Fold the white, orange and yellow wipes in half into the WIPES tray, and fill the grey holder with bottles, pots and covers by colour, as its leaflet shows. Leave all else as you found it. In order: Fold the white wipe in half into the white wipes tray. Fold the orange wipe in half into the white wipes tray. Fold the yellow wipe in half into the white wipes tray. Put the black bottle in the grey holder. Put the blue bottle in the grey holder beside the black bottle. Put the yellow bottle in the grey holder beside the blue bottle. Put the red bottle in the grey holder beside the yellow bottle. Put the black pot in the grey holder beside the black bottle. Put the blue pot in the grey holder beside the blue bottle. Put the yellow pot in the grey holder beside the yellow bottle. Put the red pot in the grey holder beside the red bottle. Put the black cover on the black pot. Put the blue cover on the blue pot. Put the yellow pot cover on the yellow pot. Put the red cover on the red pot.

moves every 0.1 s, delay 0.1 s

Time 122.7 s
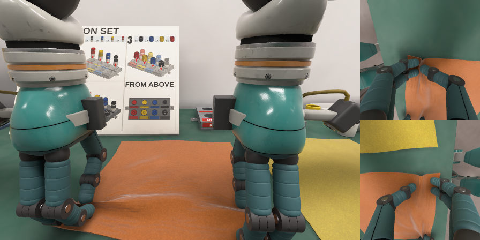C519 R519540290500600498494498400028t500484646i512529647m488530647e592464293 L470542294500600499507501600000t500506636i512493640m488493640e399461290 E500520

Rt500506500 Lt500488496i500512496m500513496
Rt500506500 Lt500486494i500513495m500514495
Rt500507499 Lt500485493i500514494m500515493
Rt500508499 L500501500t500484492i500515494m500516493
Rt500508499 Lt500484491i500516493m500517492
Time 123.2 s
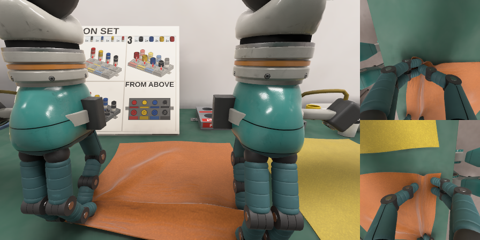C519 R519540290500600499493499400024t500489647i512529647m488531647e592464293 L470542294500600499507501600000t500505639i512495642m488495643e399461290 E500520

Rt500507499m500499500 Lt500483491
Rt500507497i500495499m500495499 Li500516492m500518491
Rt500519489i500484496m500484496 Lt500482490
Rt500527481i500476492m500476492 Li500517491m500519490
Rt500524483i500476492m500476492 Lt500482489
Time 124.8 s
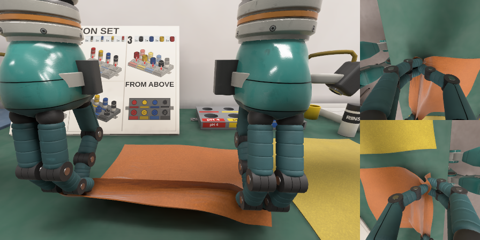C519 R519531292500600499494499400000t500507640i512521646m488520645e593459292 L471532295500600499507501600000t500504641i512497644m488496644e398456289 E500520

R501478509 L501477508
R501476512m500479492e501484497 L501476511500499500500
R501476516 L501476514
R501476518500499500500 L501476516e502485498
R501475519501499500500 L501475517
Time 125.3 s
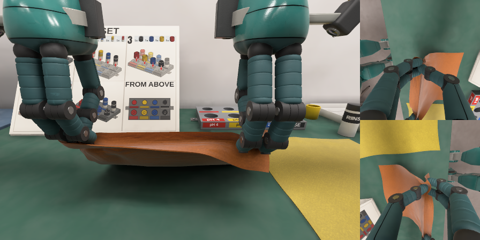C519 R520518298500600499494499400000t500507640i512521646m488520645e594452291 L471519300500600499506501600000t500504641i512497644m488496645e398450288 E500520

R502474518 L501474516501499501500m500520489
R502474516 L502473513
R502473512500499500500 L502472509
R502472509 L502472505i500518490
R502472506 L502471503500499500500
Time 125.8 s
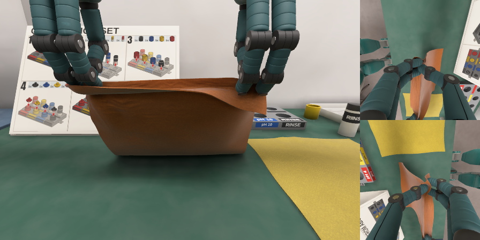C519 R521504306500600500495500400000t500507640i512521646m488520645e594446289 L472504307500600500505500600000t500504641i512497644m488496645e400443287 E500520

R502471504 L502471502
R502471503 L502472501
R502471503 L502472501
R502472503500499500500 L502472500
R502472503 L502472500m500520489
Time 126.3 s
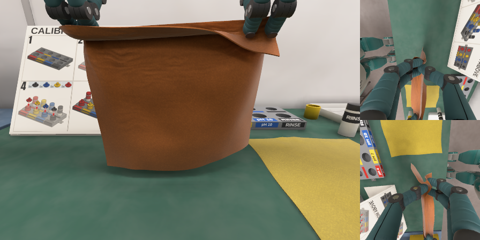C519 R522488308500600500496500400000t500507640i512521646m488520645e593439287 L473489308500600500504500600000t500504641i512497644m488496645e401436286 E500520

R502473503t500519486e497485496 L502473501500499500500
R501473502 L502474501
R501474501 L501475500t500479487i500518490
R502477501i500476491 L501478500
R502478501 L502478501
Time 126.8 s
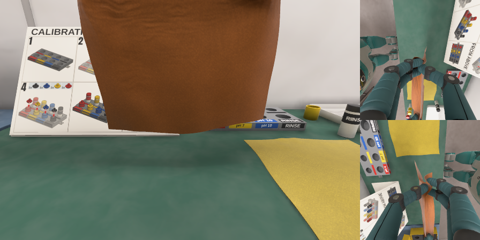C519 R523475309500600500496500400000t500508640i512521646m488520645e592433285 L474475308500600500503500600000t500504641i512498644m488496645e404431284 E500520

R502480501 L502480500m500521488
R501482501m500478492 L501482500
R501484500e497489495 L501485500i500519489
R500491500e498490495 L500491500e502494497
R500497500i500476490 L500497500
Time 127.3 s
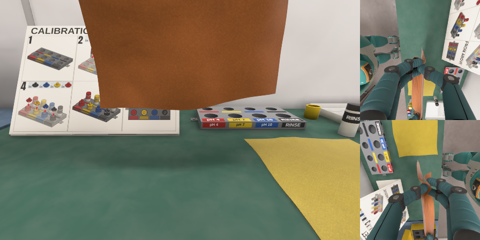C519 R524464310500600500497500400000t500507640i512521646m488520646e590427283 L475465308500600499504501600000t500504641i512498644m488496645e407426284 E500520

hold
Rm500478491
hold
hold
hold
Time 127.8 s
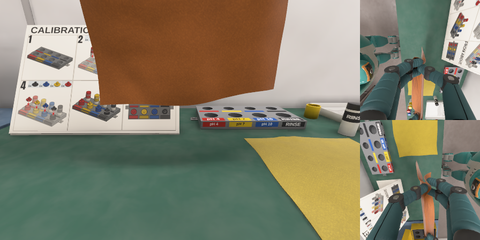C519 R523464310500600500497500400000t500507640i512521646m488520646e590426283 L475464308500600500503500600000t500504641i512498644m488496645e407425283 E500520

hold
hold
hold
hold
hold
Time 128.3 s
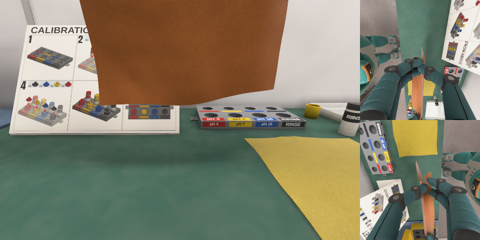C519 R523464310500600500497500400000t500507640i512521646m488520646e590426283 L475464308500600500503500600000t500504641i512498644m488496645e407425283 E500520

hold
B500499500
B500497500
R501500500 L500500500 B501495500
B501492500
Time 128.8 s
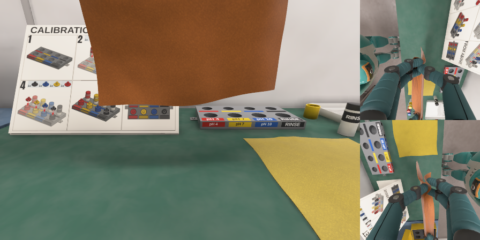C519 R523464310500600500497500400000t500507640i512521646m488520646e590426283 L475464308500600500503500600000t500504641i512498644m488496645e407425283 E500520

B501489500
B502487500
B502484501
B502482501
B503480500
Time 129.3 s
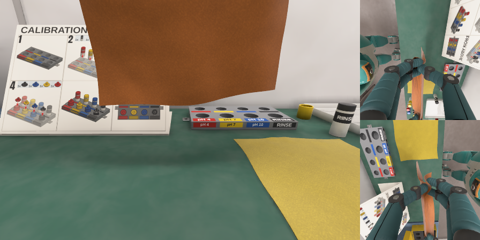C519 R523464310500600500497500400000t500507640i512521646m488520646e589426283 L475464308500600500503500600000t500504641i512498644m488496645e406425283 E500520

B503478500
B503475501
B504473501
B504471500
B504469500
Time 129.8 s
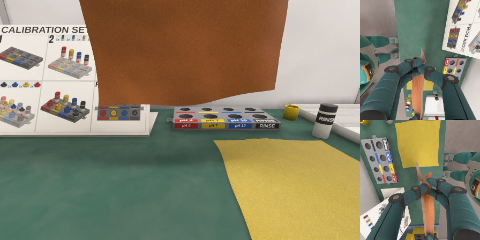C519 R524464310500600500497500400000t500507640i512521646m488520646e589426283 L475464308500600500503500600000t500504641i512498644m488496645e405425283 E500520

B504468501
B504467501
B505465501
B505464500
B505463500
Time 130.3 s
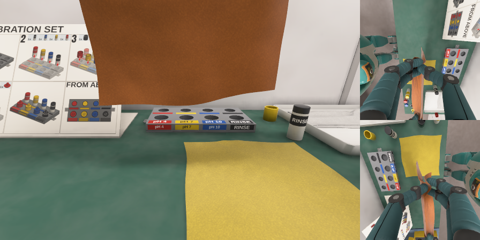C519 R523464310500600500497500400000t500507640i512521646m488520646e588426283 L475464308500600500503500600000t500504641i512498644m488496645e405425283 E500520

B505461501
B505460501
B505460501
B505460501
B505460501
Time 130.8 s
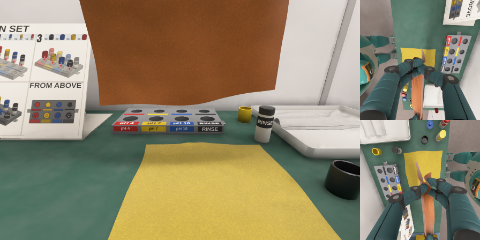C519 R524464310500600500497500400000t500507640i512521646m488520646e588426282 L475464308500600500503500600000t500504641i512498644m488496645e405425283 E500520

B506460501
B506460501
B505459501
B505460500
B505461500
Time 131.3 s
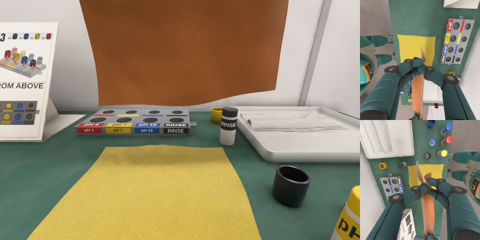C519 R524464310500600500497500400000t500507640i512521646m488520646e588426282 L475464308500600500503500600000t500504641i512498644m488496645e405425282 E500520

B505461501
B505462501
B505463501
B505465501
B504466501
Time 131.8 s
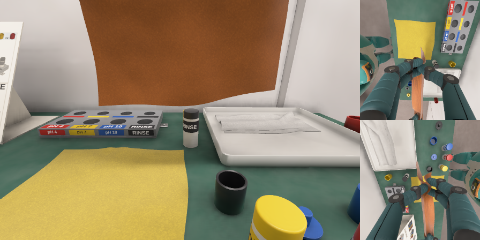C519 R524464310500600500497500400000t500507640i512521646m488520646e588426282 L475464308500600500503500600000t500504641i512498644m488496645e405425283 E500520

B504468500
B504469500
B504470500
B504472501
B503475501
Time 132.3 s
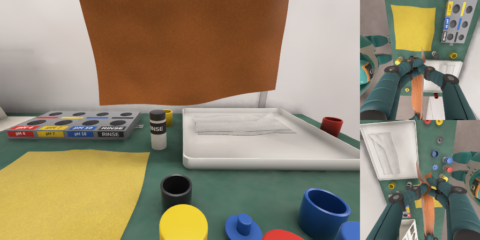C519 R524464310500600500497500400000t500507640i512521646m488520646e588426283 L475464308500600500503500600000t500504641i512498644m488496645e405425283 E500520

B503477501
B503479500
B503481500
B502484500
B502486500
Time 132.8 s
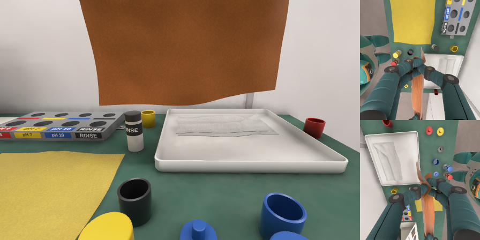C519 R524464310500600500497500400000t500507640i512521646m488520646e589426283 L475464308500600500503500600000t500504641i512498644m488496645e406425283 E500520

B501489500
B501491501
B501494501
B501496500
hold
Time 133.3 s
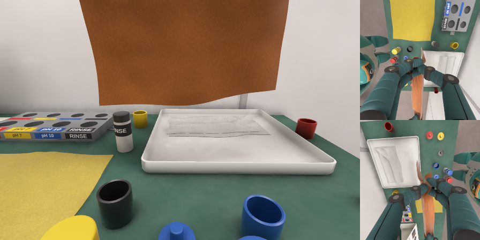C519 R524464310500600500497500400000t500507640i512521646m488520646e590426283 L475464308500600500503500600000t500504641i512498644m488496645e406425283 E500520

hold
B500499500
B500497500
B500496500
B500495500
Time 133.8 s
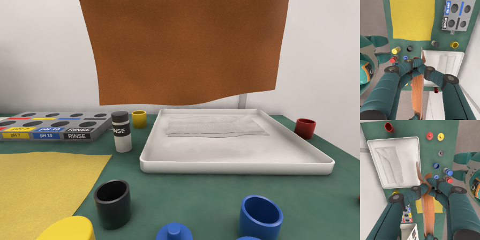C519 R523464310500600500497500400000t500507640i512521646m488520646e590426283 L475464308500600500503500600000t500504641i512498644m488496645e407425283 E500520

B501495500
B501494500
B501493500
B501493500
B501492500
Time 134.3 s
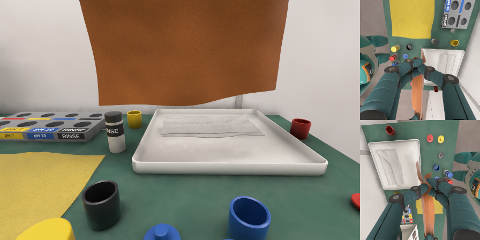C519 R524464310500600500497500400000t500507640i512521646m488520646e590426283 L475464308500600500503500600000t500504641i512498644m488496645e406425283 E500520

B501491501
B501491501
B501490500
B501490500
B502490500
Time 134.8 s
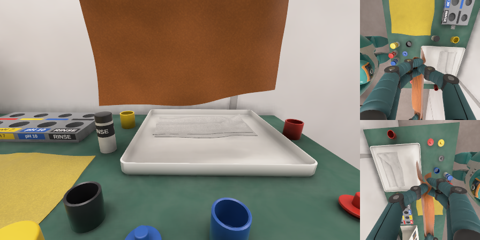C519 R524464310500600500497500400000t500507640i512521646m488520646e589426283 L475464308500600500503500600000t500504641i512498644m488496645e406425283 E500520

B502490500
B502489500
B501489500
B501489500
B501489500
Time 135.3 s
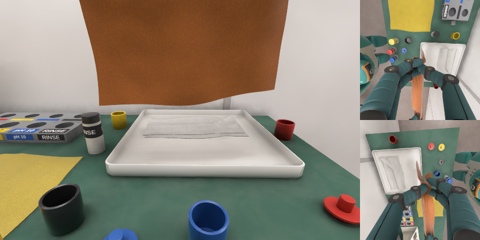C519 R524464310500600500497500400000t500507640i512521646m488520646e589426283 L475464308500600500503500600000t500504641i512498644m488496645e406425283 E500520

B501489501
B502490501
B502490500
B501491500
B501491500
